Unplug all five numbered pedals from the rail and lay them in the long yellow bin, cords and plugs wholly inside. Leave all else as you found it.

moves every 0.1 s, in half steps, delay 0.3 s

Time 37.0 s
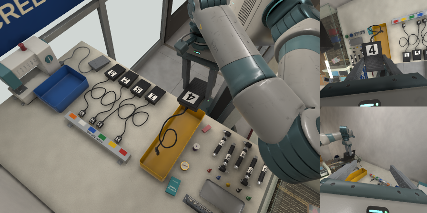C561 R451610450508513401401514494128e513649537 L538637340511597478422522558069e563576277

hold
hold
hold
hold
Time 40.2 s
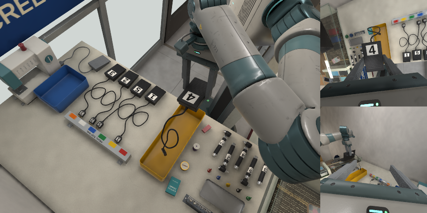C561 R451610450508513401401514494128e513649537 L538637340511597478422522558069e563576277

hold
hold
hold
hold
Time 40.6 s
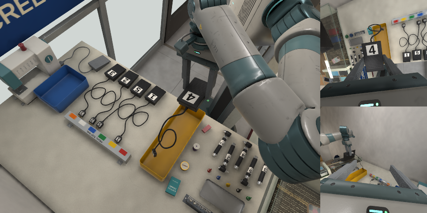C561 R451610450508513401401514494128e513649537 L538637340511597478422522558069e563576277

hold
hold
hold
L500508497
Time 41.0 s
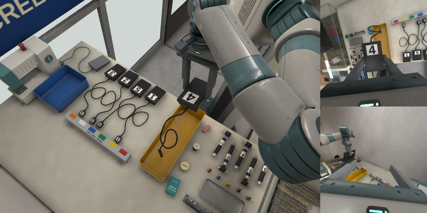C561 R451610450508513401401514494128e513649537 L538637340511597478422522558069e563576277

L499522490
L494546476499500501500
L490564460494500503500e520540481
L488570440491502505500e533540480
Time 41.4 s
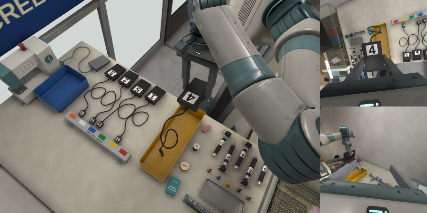C561 R451610450508513401401514494128e513649537 L538637340511597478422522558069e563576277

L488568426488502508500
L492576428488500508500
L501588442
L509602472499500501500
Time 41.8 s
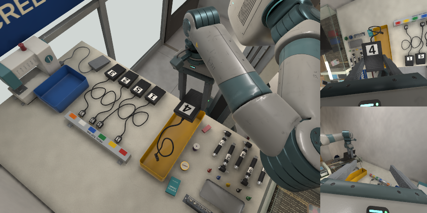C561 R451611450508513401401514494128e513649537 L536647333510596476421523558069e566581274

L517612503503502497500
L526612539506502492500
L533606568505502487500
L538596593503502483500e394544545
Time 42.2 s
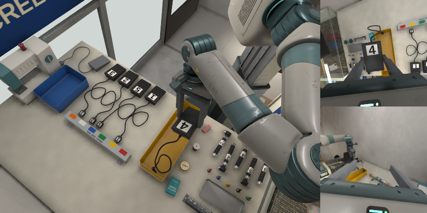C561 R451610450508514401401514494128e513649537 L536661325508596472421523557069e573589271

L540588607503502483500e376548564
L543584613502502484500
L543584610502502487500
L541590599504500496500
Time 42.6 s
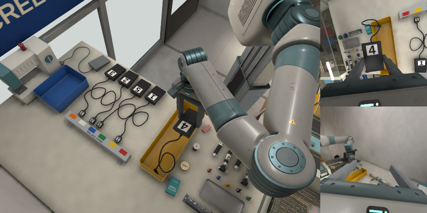C561 R451610450508514401401514494128e513649537 L540678335514596474423527558069e564597274

L535598585507498502500
L526606563509496513500
L517612544511496523500
L510608529509496527500
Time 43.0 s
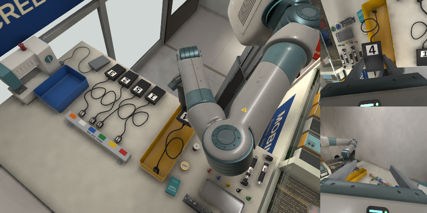C561 R451611450508513401401514493128e513649537 L546692351520595475425531559069e545607285

L508602520505496528500
L507592513501496527500
L507584510499498525500
L508578509498498524500e511566520
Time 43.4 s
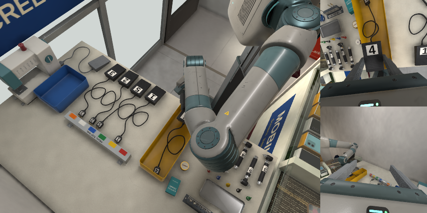C561 R451610450508513401401514494128e513649537 L548709359511597480422521558069e543621290

L508576506496500523500e511564523
L508576506495500524500e508564526
L507574504495500524500e512564524
L507564504495498521500
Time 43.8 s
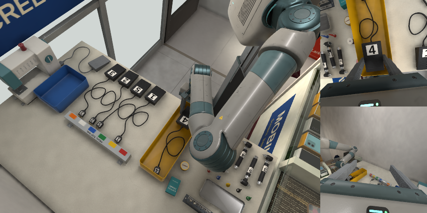C561 R451610450508513401401514494128e513649537 L549723360498598479419510557069e545633292

L506550503497498517500
L504532502
hold
hold
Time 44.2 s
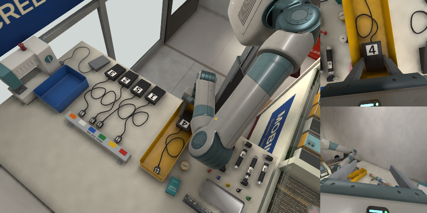C561 R451610450508513401401514494128e513649537 L550735361486596477418502557069e547643296

hold
hold
L503498500500500500512
hold
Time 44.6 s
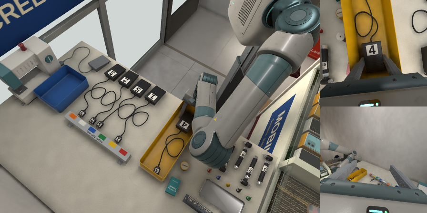C561 R451610450508513401401514494128e513649537 L550738361483596476417500556069e548647298

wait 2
L501496499
L501486499500500497500
L500470497500500492500
L499440496503498483500
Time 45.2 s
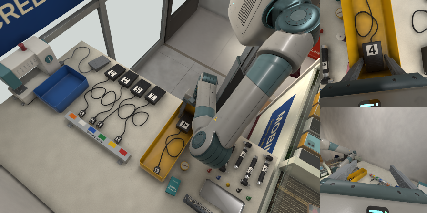C561 R451610450508513401401514494128e513649537 L550738361484596476417500556081e548647298

L496412493504498475500
L495384491505498468500
L489370494505498465500
L468378516504498472500
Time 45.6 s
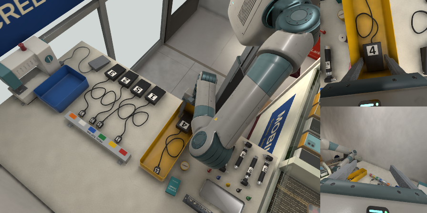C561 R451610450508513401401514494128e513649537 L550734361487596476417503556081e547644297

L443400542
L418440571497500500500e408462572
L402478589495502515500e402492600
L395508598494504525500
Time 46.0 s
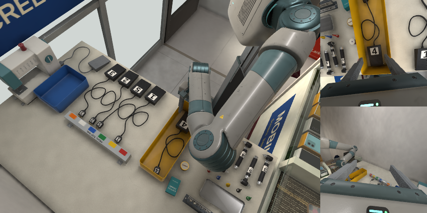C561 R451610450508513401401514494128e513649537 L548716360503598479418515555081e544629292

L395526601493506528500
L396538600496506525500
L401548599498508521500
L406554593498508518500
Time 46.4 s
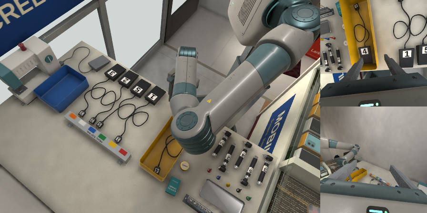C561 R451611450508513401401514494128e513649537 L534710371500597477418513556081e529625304

L415554585499508517500
L434546567501506513500
L453534547501506510500
L474520525
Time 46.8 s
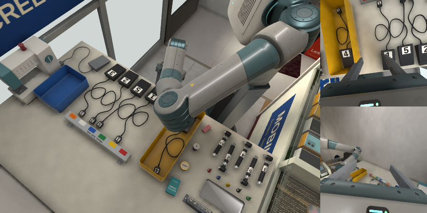C561 R451610450508513401401514493128e513649537 L517717387488596475419505558081e519631322

hold
hold
hold
hold
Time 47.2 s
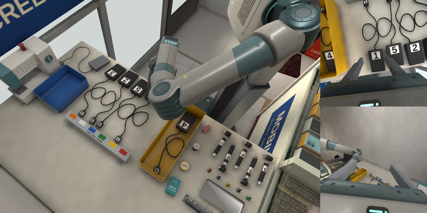C561 R451611451508513401401514494128e513649537 L508723396482595475421501561081e516635331

hold
hold
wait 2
L503500497
hold
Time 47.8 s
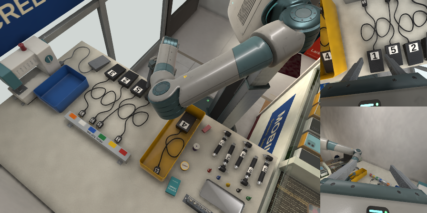C561 R451610451508513401401514494128e513649537 L507723396481595475421500561081e516635332

hold
L504508504
L508518512500498500504
L511536520500496500500
L513552523
L511564517
L507566510501498501500
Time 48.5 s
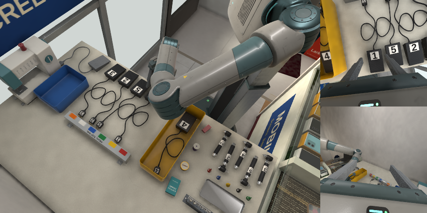C561 R451610450508513401401514494128e513649537 L508725397481595475421500561085e516636332

L504556504
L503542500
L504526499
L503516497
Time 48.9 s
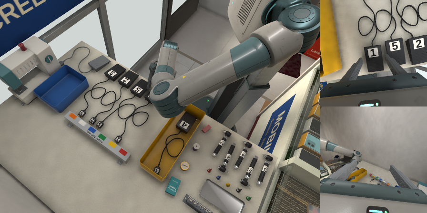C561 R451610451508513401401514494128e513649537 L509733400482595475420501560085e517642336

L501506499
L501502499
hold
L501498499500500500460
